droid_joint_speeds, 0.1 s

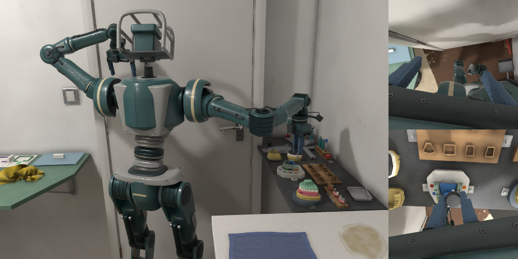R joints 101 125 -96 106 -95 95 -145, 169 -611 118, 0 0 -100, -81 -59 0, 24. L joints 14 126 56 130 148 -100 61, 193 221 423, 31 6 -95, -3 -100 -7, 110. Torso joints 471. Base. Camera -1253 -658 632, 90 33 -29, 33 -94 -3

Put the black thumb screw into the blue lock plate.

[0.00, -0.04, -0.03, 0.13, 0.10, 0.03, -0.95, 1.00, -0.01, 0.01, 0.00, -0.02, 0.00, 0.00, -0.01, 0.00, -0.004, 0.000, 0.000, 0.00]
